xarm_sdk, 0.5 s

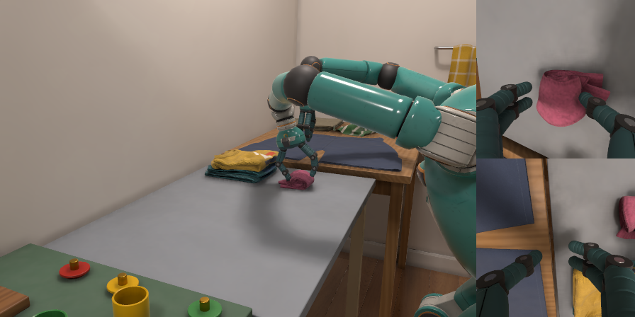R 575 -184 128, 1 0 -100, -10 100 0, 34, tips 0 -27 145, 12 25 147, -12 25 147. L 518 -4 45, -30 -6 -95, 93 22 -30, 62, tips 0 40 146, 12 -39 147, -12 -39 147. Base. Camera 16 1133 425, 52 -81 -26, -84 -54 -1
right.set_servo_cartesian([575.1, -183.6, 128.1, -179.9, 0.6, -174.4])
right.set_gripper_position(232)
right.move_thumb(0.0, -26.6, 145.3)
right.move_index(11.5, 25.1, 146.6)
right.move_middle(-11.5, 24.9, 146.6)
left.set_servo_cartesian([518.4, -3.8, 45.4, -162.4, -0.4, 103.1])
left.set_gripper_position(418)
left.move_thumb(0.0, 40.1, 145.6)
left.move_index(11.5, -39.0, 146.5)
left.move_middle(-11.5, -39.2, 146.6)
base.move(0.0, 0.0, 0.0)

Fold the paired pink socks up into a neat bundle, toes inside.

right.set_servo_cartesian([575.0, -183.4, 127.9, -179.9, 0.6, -174.4])
right.move_thumb(0.0, -26.3, 145.2)
right.move_index(11.5, 25.0, 147.1)
right.move_middle(-11.5, 25.2, 146.5)
left.set_servo_cartesian([518.4, -3.7, 37.3, -162.5, -0.4, 103.1])
left.move_thumb(0.0, 38.7, 145.6)
left.move_index(11.5, -37.2, 146.5)
left.move_middle(-11.5, -37.3, 146.6)
